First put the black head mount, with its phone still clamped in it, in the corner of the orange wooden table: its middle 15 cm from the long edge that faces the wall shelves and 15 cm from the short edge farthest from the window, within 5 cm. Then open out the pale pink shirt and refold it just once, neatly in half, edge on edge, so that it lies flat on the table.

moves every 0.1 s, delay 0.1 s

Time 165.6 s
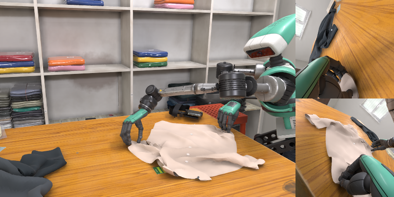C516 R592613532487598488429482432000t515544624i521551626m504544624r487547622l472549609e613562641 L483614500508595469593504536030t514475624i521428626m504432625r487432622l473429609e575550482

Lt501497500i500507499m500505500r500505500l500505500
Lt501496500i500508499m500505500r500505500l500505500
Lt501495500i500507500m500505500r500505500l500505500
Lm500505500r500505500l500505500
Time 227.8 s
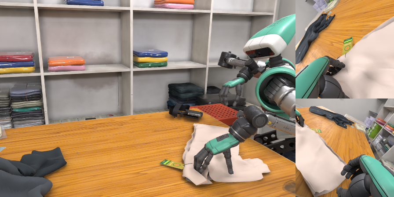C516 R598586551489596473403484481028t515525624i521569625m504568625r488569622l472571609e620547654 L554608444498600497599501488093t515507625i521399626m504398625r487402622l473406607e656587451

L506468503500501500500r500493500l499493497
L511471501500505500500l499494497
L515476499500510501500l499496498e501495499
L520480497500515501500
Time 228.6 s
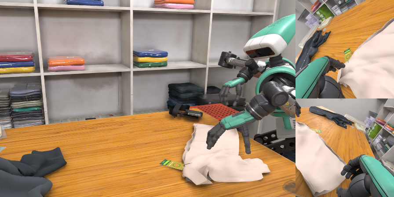C516 R598586551489596473403484481028t515525624i521569625m504568625r488569622l472571609e620547654 L566589442494600497591504460096t515512623i521399626m504394625r487393622l472396602e657586451

L526483493500518501500
L525482493501519501500
L525483494500519501500e502489497
L525483494500518501500e508483497
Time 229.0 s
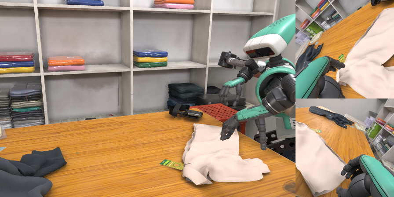C516 R598586551489596473403484481028t515525624i521569625m504568625r488569622l472571609e620547654 L577582439491600499578506438096t515512623i521399626m504394625r487393622l472396602e657584451

L525483493500517502500e505483496
L521486494500515501500
L515489496500512501500
L508494498
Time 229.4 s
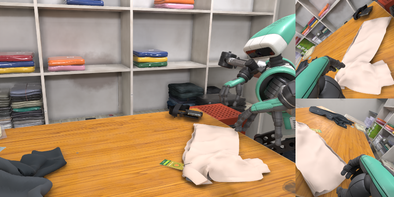C516 R598586551489596473403484481028t515525624i521569625m504568625r488569622l472571609e620547654 L586576437489599501562507422096t515512623i521399626m504394625r487393622l472396602e658580450

hold
hold
hold
hold
hold
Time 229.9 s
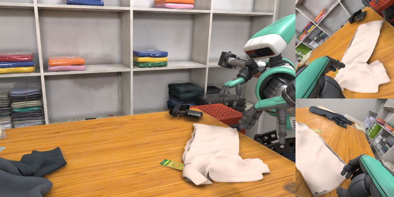C516 R598586551489596473403484481028t515525624i521569625m504568625r488569622l472571609e620547654 L587575436489599501559508420096t515512623i521398625m504394625r487393622l472396602e658579449

hold
hold
hold
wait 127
R490498508500500498500t500496500i500504500m500504500r500504500l500504500
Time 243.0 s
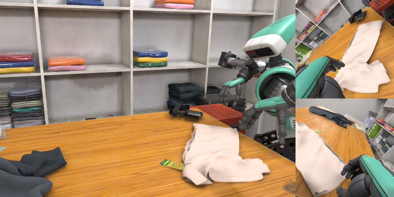C516 R598586551489596473403484481028t515525624i521569625m504568625r488569622l472571609e620547654 L587575436489599501559508420096t515512623i521396625m504394625r487393622l472396602e658579449

R479496515501500497500t500490500i500509500m500510500r500510500l500510500
R472494520501500496500t500487500i500512500m500513500r500513500l501510500
R473492520501500496500i500509500l500508500
R476489521500500497500t500495500l500505500e511500515
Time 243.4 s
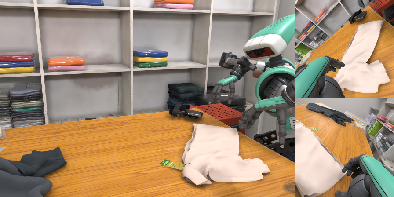C516 R588584558494597474402489481052t515513625i521580625m504581625r487581622l473581610e624550661 L587575436489599501559508420096t515512623i521396625m504394625r487393622l472396602e658579449

R480485521500500498500e512497516
R484479522
R488476521
R490477520
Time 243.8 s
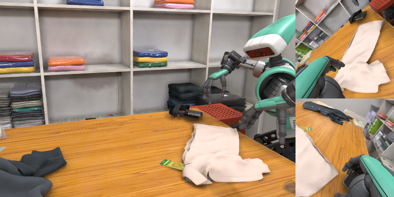C516 R582578566496597474402491481055t515512625i521581625m504582625r487582622l472584610e627549665 L587575436489599501559508420096t515512623i521396625m504394625r487393622l472396602e658579449

R492480517
R495487510
hold
hold
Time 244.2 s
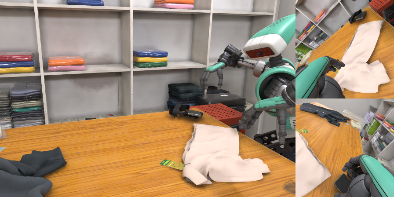C516 R579571572496597474402491481055t515512625i521581625m504582625r487582622l473584610e631547669 L587575436489599501559508420096t515512623i521396625m504394625r487393622l472396602e658579449

hold
hold
hold
hold
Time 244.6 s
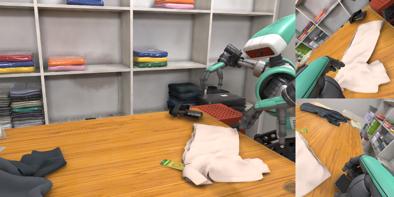C516 R580571571496597474402491481055t515512625i521581625m504582625r487582622l473584610e631547669 L587575436489599501559508420096t515512623i521396625m504394625r487393622l472396602e658579449

hold
hold
hold
hold
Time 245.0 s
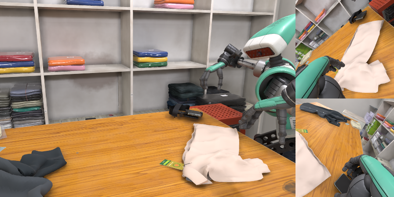C516 R580571571496597474402491481055t515512625i521581625m504582625r487582622l473584610e631547669 L587575436489599501559508420096t515512623i521396625m504394625r487393622l472396602e658579449

done
